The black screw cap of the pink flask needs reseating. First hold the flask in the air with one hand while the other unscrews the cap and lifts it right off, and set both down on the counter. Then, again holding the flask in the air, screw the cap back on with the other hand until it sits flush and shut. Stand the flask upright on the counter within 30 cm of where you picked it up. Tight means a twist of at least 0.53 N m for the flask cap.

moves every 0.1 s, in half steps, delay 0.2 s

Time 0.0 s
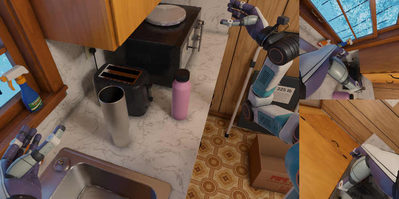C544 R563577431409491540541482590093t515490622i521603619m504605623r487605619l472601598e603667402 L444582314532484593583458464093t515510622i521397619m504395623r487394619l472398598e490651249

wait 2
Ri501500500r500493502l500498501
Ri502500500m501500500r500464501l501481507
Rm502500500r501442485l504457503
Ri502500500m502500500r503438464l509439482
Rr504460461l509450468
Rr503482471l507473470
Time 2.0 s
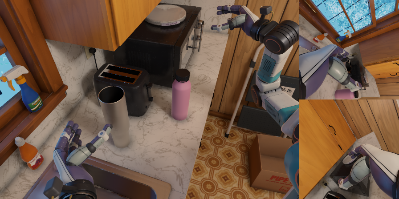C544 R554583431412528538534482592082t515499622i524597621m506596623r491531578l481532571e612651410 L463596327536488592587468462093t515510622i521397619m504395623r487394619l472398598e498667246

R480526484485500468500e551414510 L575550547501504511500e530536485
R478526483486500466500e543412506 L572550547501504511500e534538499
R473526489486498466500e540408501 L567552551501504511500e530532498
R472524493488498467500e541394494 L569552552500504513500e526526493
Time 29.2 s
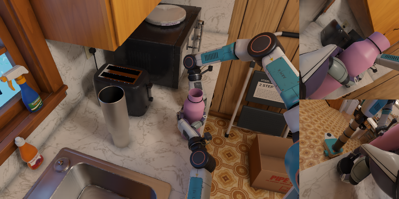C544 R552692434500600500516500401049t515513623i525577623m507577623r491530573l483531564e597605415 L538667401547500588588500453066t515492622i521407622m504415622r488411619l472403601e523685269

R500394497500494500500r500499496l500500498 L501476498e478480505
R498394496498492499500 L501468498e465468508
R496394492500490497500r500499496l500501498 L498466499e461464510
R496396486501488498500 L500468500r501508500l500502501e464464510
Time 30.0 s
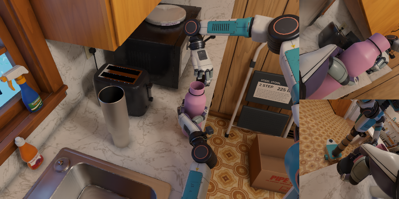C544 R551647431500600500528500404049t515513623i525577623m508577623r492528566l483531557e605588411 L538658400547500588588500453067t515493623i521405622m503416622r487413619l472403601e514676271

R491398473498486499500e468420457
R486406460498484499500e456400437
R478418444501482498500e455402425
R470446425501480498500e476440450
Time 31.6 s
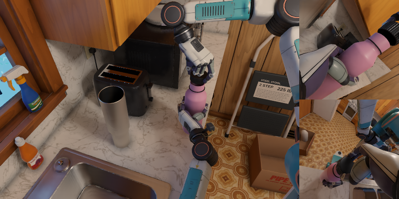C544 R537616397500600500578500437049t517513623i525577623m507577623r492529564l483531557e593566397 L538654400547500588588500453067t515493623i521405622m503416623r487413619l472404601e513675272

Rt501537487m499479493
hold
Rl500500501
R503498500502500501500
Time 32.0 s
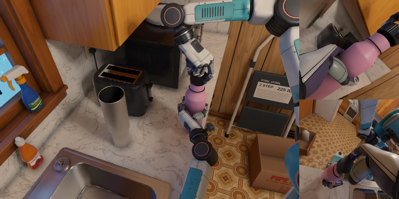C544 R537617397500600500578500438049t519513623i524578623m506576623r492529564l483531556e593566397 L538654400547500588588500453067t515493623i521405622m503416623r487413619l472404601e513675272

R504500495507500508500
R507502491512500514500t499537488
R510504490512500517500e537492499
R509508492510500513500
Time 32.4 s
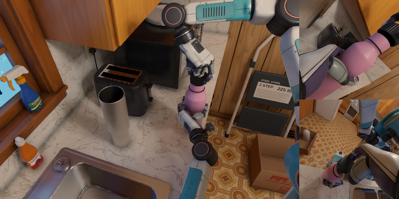C544 R537617397498600502578503438049t518513623i524578623m505576623r492529564l483531556e595566397 L538654401547500588588500453067t515493623i521405622m503416623r487413619l472404601e513675272

R504510495507500508500
R500508500
R498504503
R495502503 Lt503447480i500521502l499501501
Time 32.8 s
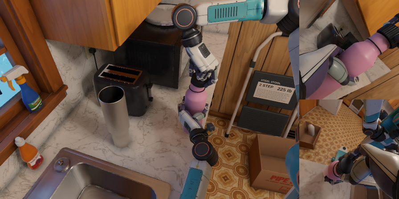C544 R538619395488599510577516438049t516513623i524577623m505576623r492529564l483531556e601565398 L539654400547500588588500453067t515493623i521405622m503416623r487413619l472404601e513674272

R493498502
R495498503
R496502502495500493500t500537487m501479493
R496504502490500487500
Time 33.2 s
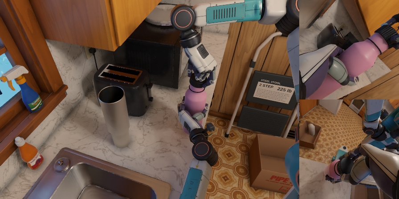C544 R537620396488599510577516438049t516513623i524577623m505576623r492529564l483531556e600565398 L538654400547500588588500453067t515493623i521406622m503416623r487413619l471404602e513674272

R496506502487500484500
R499508502488500486500
R501508498493500492500
R502506497 L501498498499500502500
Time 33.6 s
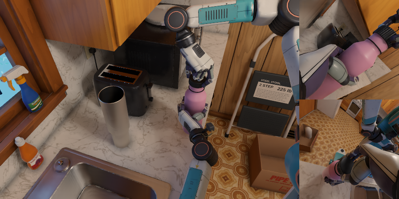C544 R537621397496600503578505438049t514513623i524577623m506577623r492529564l483531556e595566398 L538654401547500588588500453067t515493623i521406622m503415623r487413619l471404602e513674272

hold
hold
hold
R501506498t504536488m500477493
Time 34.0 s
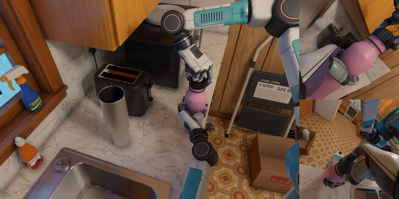C544 R537622397500600500578500438049t513513623i524577623m506577623r492529564l483531556e593567398 L538654400547500588588500453067t515493623i521406622m503415623r487413619l471404602e513674272

R501510498
R501510498 Lt502447480i500519502l501501500
R501508498498502499500
R501504498498522499500
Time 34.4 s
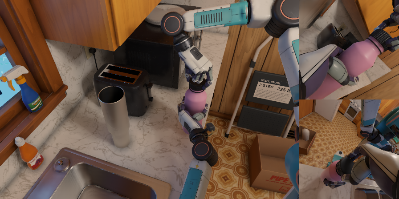C544 R537624397499600500578501438049t514513623i524577623m506577623r492529564l483531556e593568399 L538654400547500588588500453067t515493623i521406622m503415623r487413619l471404602e513674272

R500502500500548500500t504539486i497477495m499476492e519500502
R502502501502572501500t505543483i496474494m499474490e540512514
R501500498500590500500t506547480i496471493m499471489
R503502500500598500500t507549478i496470493m499470488e578548534
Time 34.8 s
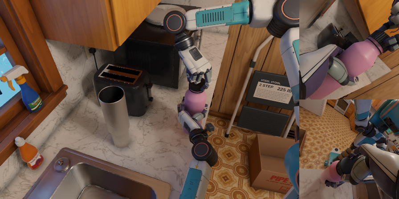C544 R537624397500600500560500420049t514513623i525577623m506577623r492529564l483531556e595568399 L538655400547500588588500453067t514492623i520406622m503415623r487412619l472404601e513675272

R503502500500598500500e592574542
R503502500499598502500e594582536
R501500498499598502500
R500502497500594500500
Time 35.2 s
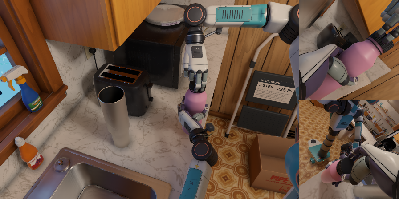C544 R537624397500600500492500400049t514513623i524577623m504577623r492529564l483531556e611578406 L538654400548500588588500452067t514492623i520406622m503415623r487412619l472403601e513674272

R500502497500590500500
R501502498500574500500e553560504
R501500498500556500500e530568511 Lm502518497r500509501l499501500
R501502498500548500500e513580516
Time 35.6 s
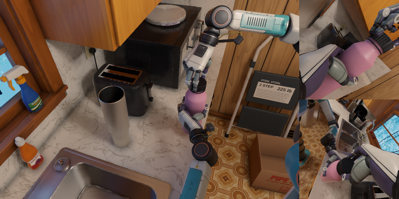C544 R537625397500600500429500429049t514514623i523578623m504577623r492529564l483531556e629591408 L538654400548500588588500452067t514492623i520406622m503415623r487412619l472403601e513674272

R501502498500546500500e490608523
R500502497501548498500 Lt505447480i500518502r501508500
R498502499501550498500e456606516 Le497496500
R501500498502552501500
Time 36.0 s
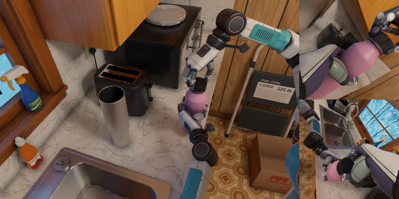C544 R537625397500600499408499460049t514514623i523578623m504577623r492529564l483531556e632610412 L539654400547500588588500453067t513492623i521406622m504415623r487411620l471403601e513675272

R503502500500554500500
R504502498501568498500
R503502500501586498500
R501502498500594500500
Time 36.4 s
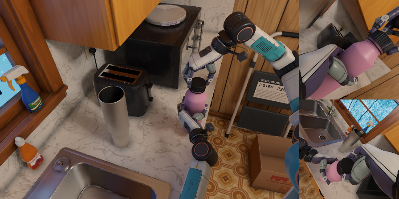C544 R537625397500600500400500500049t514514623i523578623m504577623r492529564l483531556e626624414 L538654400547500588588500453067t514492623i521406622m504415623r487411620l471403601e513675272

R503500500500598500500e533328462
R504500498500598500500
R500502497500598500500
R498502499500598500500 Lt506447480m500518497l500501500
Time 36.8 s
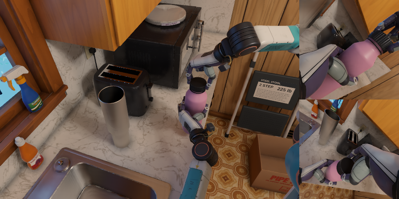C544 R537625397500600500425500566049t514514623i523578623m504577623r492529564l483531556e633598409 L539654400548500588588500452067t514492623i521406622m504415623r488411620l471403601e513675272

R500502497500598500500
R500502497500598500500
R501502498500598500500 Ll501498499
R500500500500592500500e415470481
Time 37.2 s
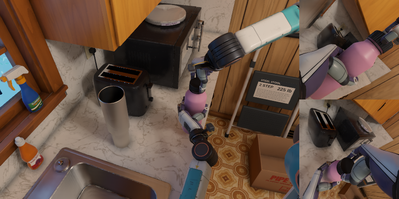C544 R537625397500600500490500600049t514514623i523578623m504577623r492529564l483531556e621566396 L538654400547500588588500453067t514492623i521406622m504415623r487411620l471404601e513675272

R500500500500582500500
R502502501499570502500e445490489
R502502497499562502500
R502500497498552499500
